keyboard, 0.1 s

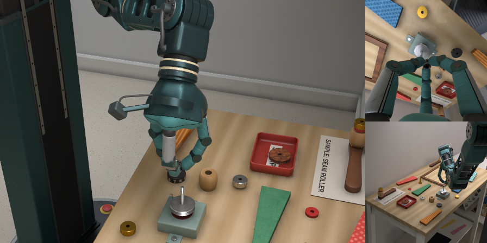R -8 585 742, 0 100 0, 25 0 97, 11, tips 0 -12 152, 13 7 152, -13 7 152. Base. Camera 707, 0 56 83, 100 0 0

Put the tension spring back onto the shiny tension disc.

> d2 f4 s3 x11
